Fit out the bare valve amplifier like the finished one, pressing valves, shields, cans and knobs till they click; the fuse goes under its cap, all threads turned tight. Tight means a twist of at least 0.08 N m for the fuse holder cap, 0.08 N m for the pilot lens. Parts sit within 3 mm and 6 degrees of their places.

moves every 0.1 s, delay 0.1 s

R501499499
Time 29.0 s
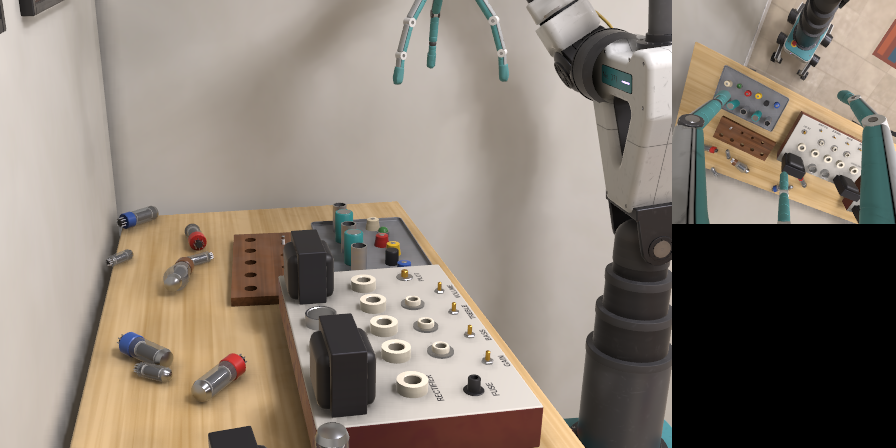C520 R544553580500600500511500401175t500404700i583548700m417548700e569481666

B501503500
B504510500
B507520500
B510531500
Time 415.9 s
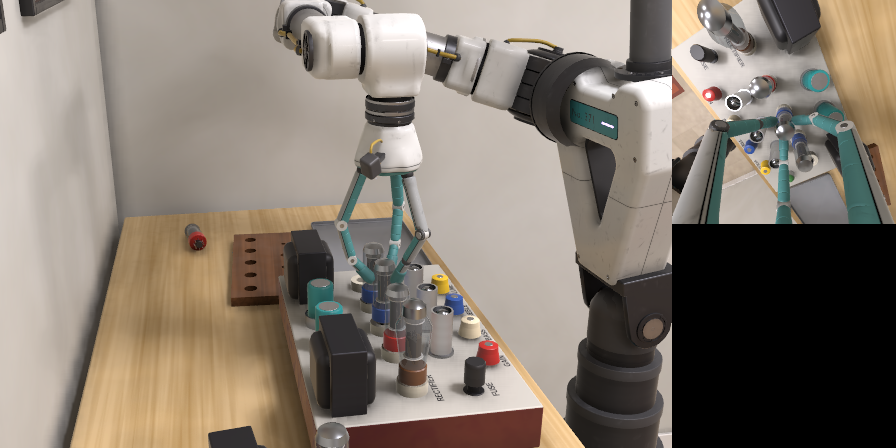C520 R517604495499600503434498575024t500483699i517510699m483509699e492531577

R501505500t500514495i478489492m523488491
R501507500t500518494i473486490m528485489
R501510500i473486489m528485488
R501513500
R501514500
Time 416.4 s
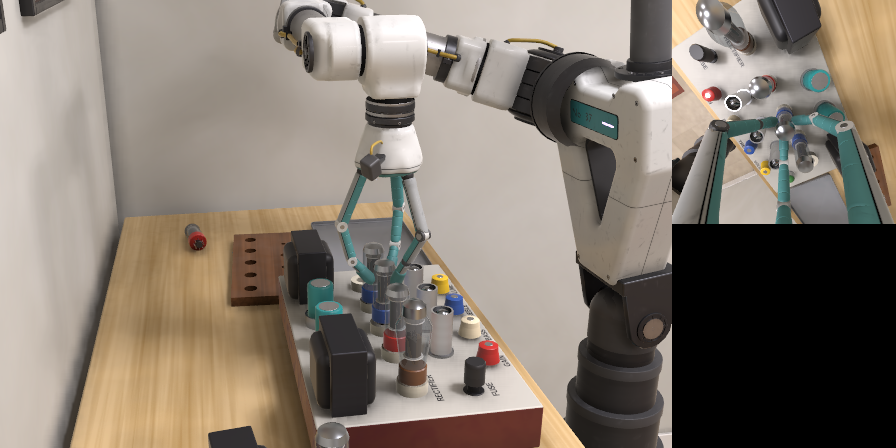C520 R517604495499600502434498575024t500484698i517510699m484509699e492531577

R501512499t500518493i474485489
hold
R500510499
R500507499
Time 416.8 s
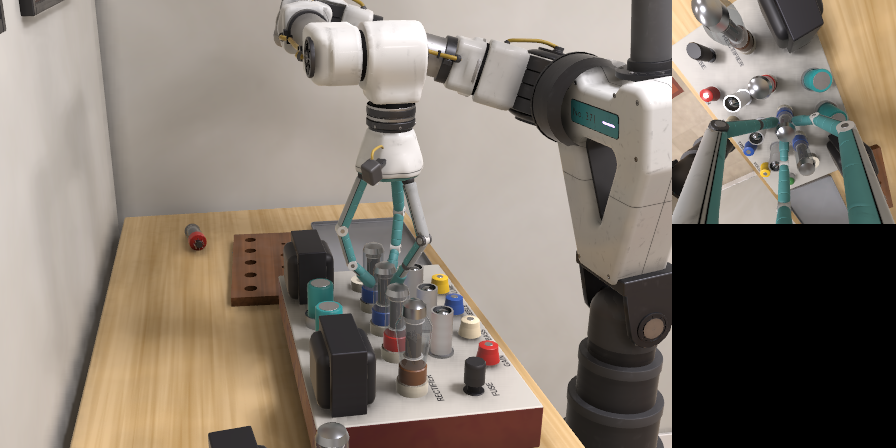C520 R517606495499600502434498575023t500485697i516510698m483510699e491532577

R500505500
R500502499
R500500499
hold
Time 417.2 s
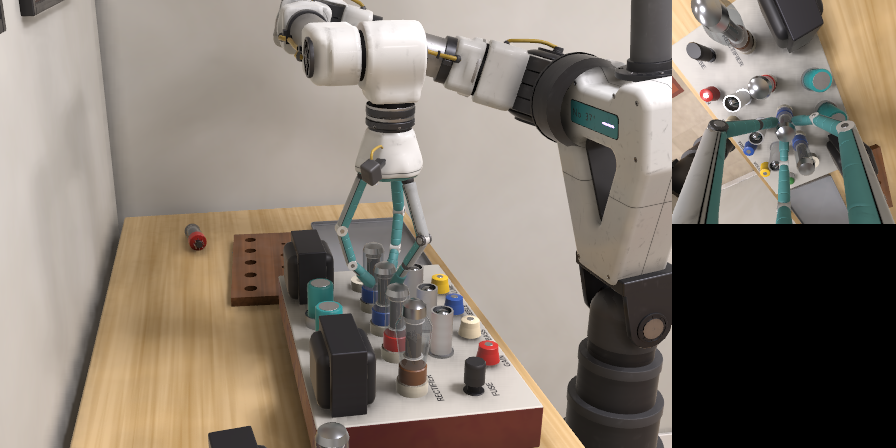C520 R517606495499600503434498575024t500484697i516510698m483510699e491532577

hold
Rt500513496i480488493m521488492
Rt500504499i493496498m507496498
Rt500499500i501500500m499500500
Rt500499500i501501500m499501500
Rt500498500i502501500m499501500
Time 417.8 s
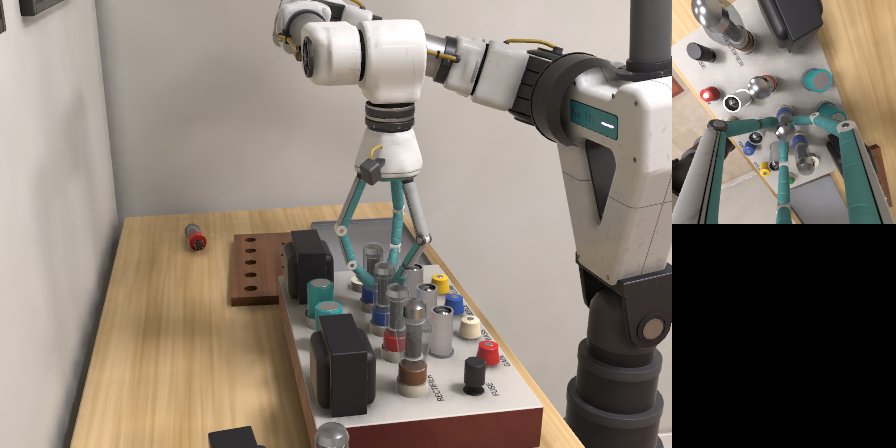C520 R517606495499600503433498575027t500483697i518511699m481511699e491532577

Rt500498500i502501500m499501500
Rt500494500i505503500m495503500
Rt500492501i506503500m494503500
Rt500493502
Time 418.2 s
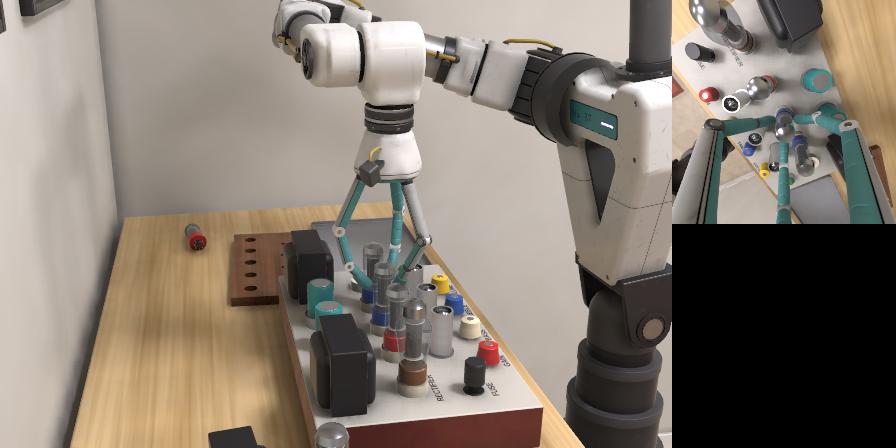C520 R517606495499600503434498575036t500478697i521513699m478513699e491532577

Rt500495502m498501500
Ri501500501
hold
Rt500499500
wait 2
R502494500t500502499i497498499m503499499
R502488500t500507498i491495497m508495498
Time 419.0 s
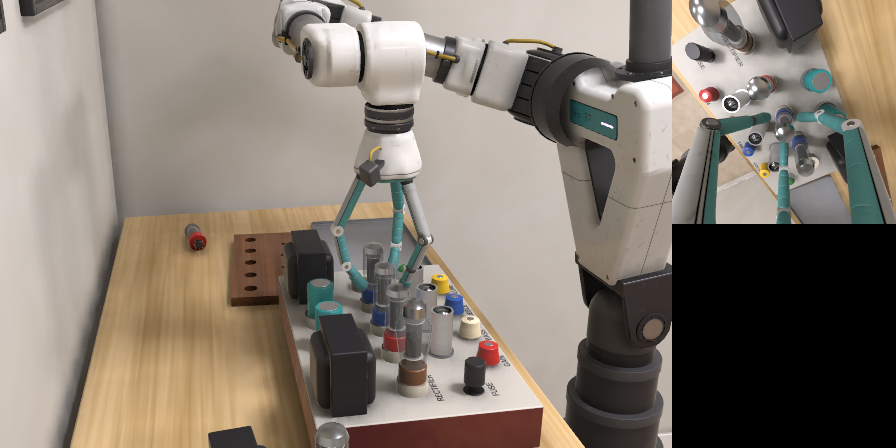C520 R517606495499600503434498575046t500471700i525514700m474515699e491532577

R501476499t500502500i497499499m502499500
R500468501501501501500t500506499i493496498m507496498
R494461510500510501500t500497501i505503501m496502501
R486461523500521501500t500497501i505503502
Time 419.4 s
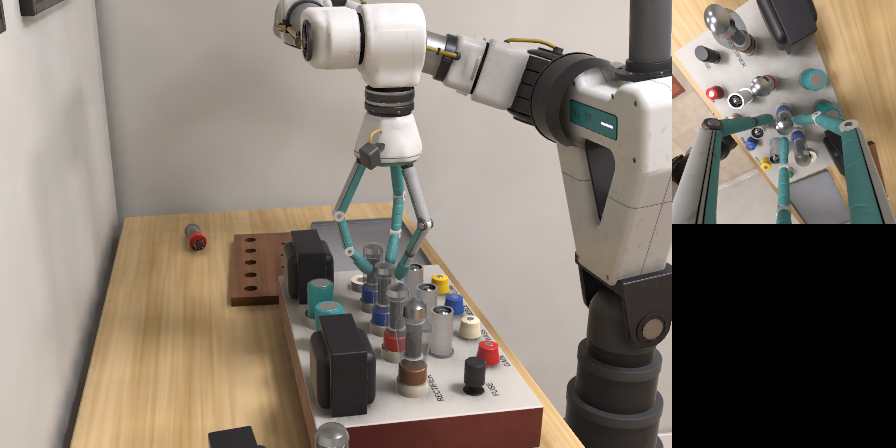C520 R517600495499600503434497575034t500475699i519511698m480512698e492529578

R476470540500533500500i506503502m495503502e513487551
R467481553500540500500
R463491561500543501500
R461497563500545501500
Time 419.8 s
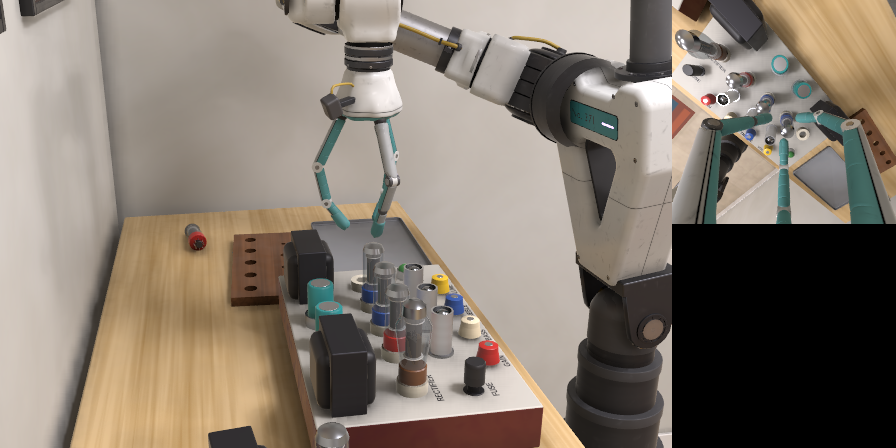C520 R509589507499600503462497592042t500473700i524514700m476514699e496524592

R461501563500545501500
R461503563500545501500e526513560
R461505563500545501500e528513555
R461506563500545501500e528515549
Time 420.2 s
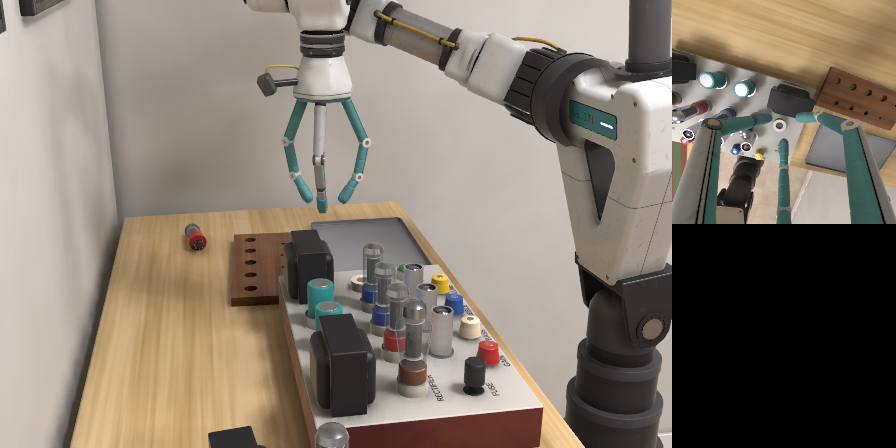C520 R497588526500600502509498600042t500473700i524513700m476514700e504528615

R461507562501545501500e527517545
R461509562501545501500e526517539
R462510562501545501500e525516534
R462511562500545501500e524515530
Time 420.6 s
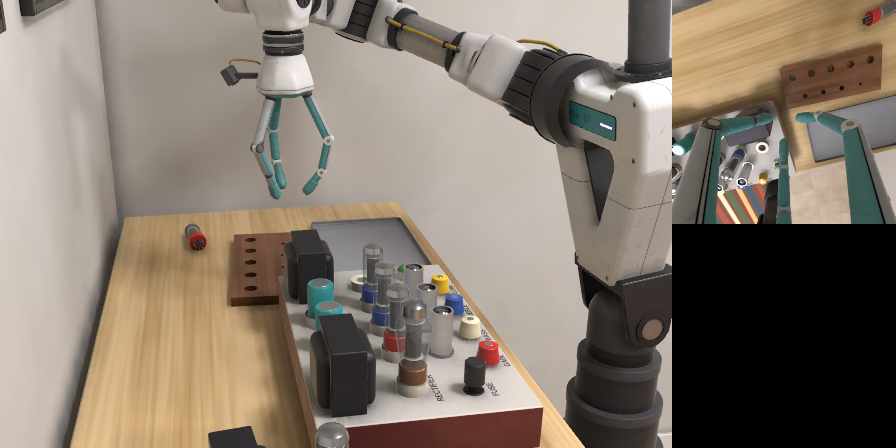C520 R481592551501600501565498576042t500473700i524513700m476514700e514533631

R462512562500545501500
R461513562500545501500
R462515562501545501500
R462515561501545501500
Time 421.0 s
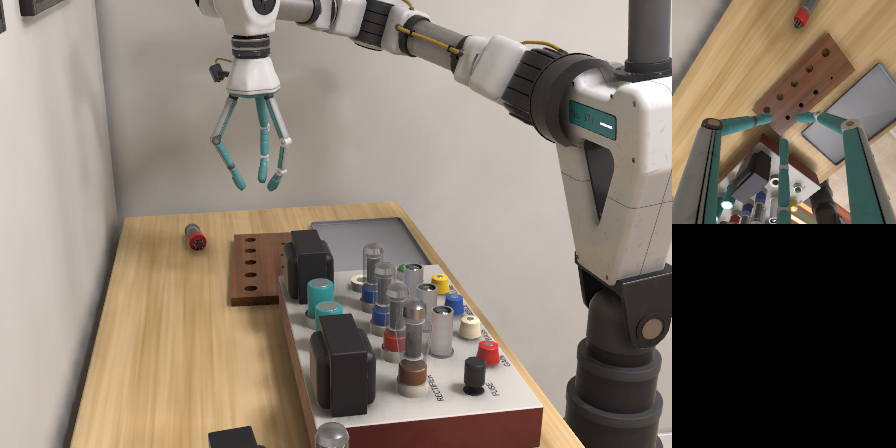C520 R467596573501600500595499531042t500473700i524513700m476514700e521538641

R462517561501545501500
R462518561501545501500
R463521561501544501500e503509504
R463523560501544501500e500507501
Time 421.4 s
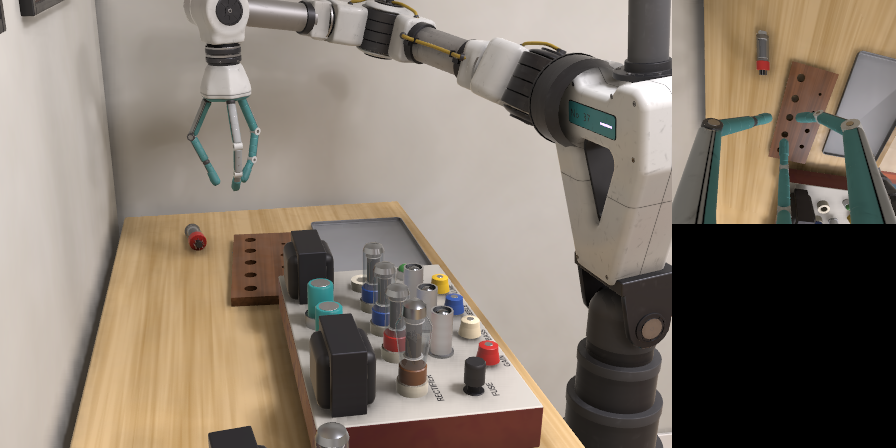C520 R453602595501600500597499477042t500473700i524513700m476514700e525543645

R464526559500545501500e496506498
R465529557500545501500
R468535552501544501500
R472538545501541501500
